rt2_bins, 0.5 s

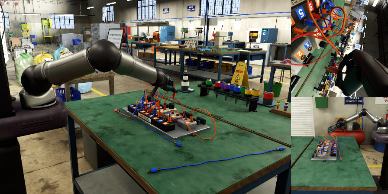R 716 -78 193, 87 -16 -46, 18 98 -1, 0, tips 16 37 106, 19 53 108, 6 45 63, -10 43 56, -22 42 51. Base. Camera -91 -1014 510, 53 80 -27, 84 -55 0

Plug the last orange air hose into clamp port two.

0 151 132 76 125 115 112 254 128 128 128 128 128 128 128 128 128 128 128 128 128 128 128 128 128 128
